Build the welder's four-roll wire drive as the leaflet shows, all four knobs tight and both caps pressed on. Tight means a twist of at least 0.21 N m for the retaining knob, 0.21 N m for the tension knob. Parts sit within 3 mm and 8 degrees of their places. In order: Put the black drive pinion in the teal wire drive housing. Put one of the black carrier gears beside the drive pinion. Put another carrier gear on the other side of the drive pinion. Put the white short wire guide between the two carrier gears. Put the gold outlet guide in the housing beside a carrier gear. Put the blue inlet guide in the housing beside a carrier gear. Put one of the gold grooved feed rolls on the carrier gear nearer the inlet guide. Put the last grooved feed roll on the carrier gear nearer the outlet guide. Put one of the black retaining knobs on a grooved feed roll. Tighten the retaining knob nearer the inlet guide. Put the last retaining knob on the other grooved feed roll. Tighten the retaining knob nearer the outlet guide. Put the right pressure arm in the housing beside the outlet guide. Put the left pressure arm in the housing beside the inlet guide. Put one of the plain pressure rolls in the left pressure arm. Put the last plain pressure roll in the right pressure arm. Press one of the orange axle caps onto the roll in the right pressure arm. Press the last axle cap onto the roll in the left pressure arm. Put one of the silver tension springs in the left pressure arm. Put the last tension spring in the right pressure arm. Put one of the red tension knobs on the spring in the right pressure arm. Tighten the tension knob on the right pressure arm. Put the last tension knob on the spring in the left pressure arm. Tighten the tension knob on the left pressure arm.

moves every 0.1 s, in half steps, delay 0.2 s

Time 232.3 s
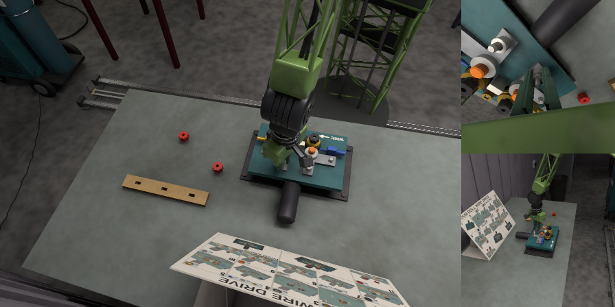C558 R518686355500600500430500428017e545522403

R500500500500500500506
hold
hold
hold
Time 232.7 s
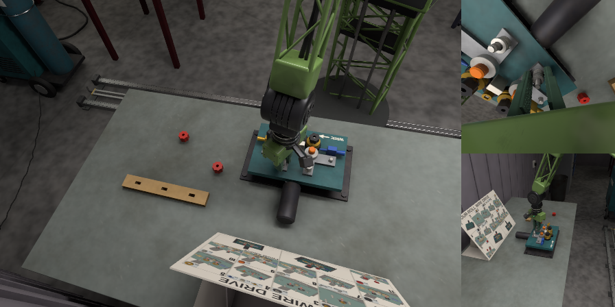C558 R518687355500600500430500428023e545522403

hold
R500490500
R500474500
R500472500
hold
R500500500
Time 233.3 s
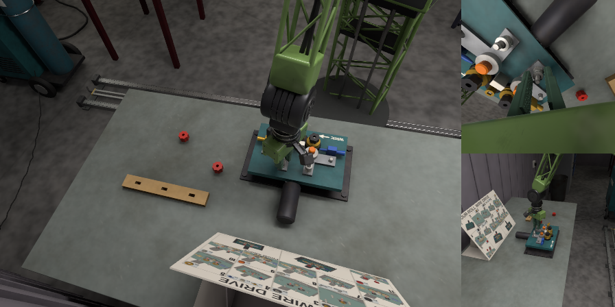C558 R518682355500600499430500428023e546518405

hold
hold
R500488500502500500522
R496476501
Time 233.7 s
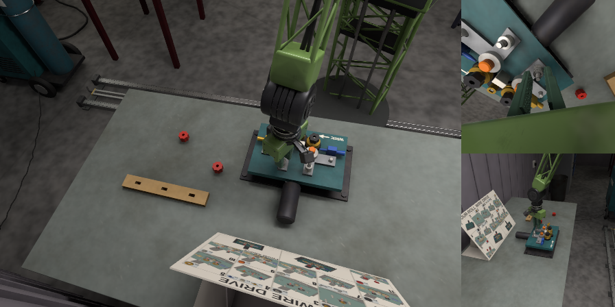C558 R518682355500600500430500428023e546518405

R468470516500496500500
R435472533500490500500
R411482544500482498500
R405492547500478500500
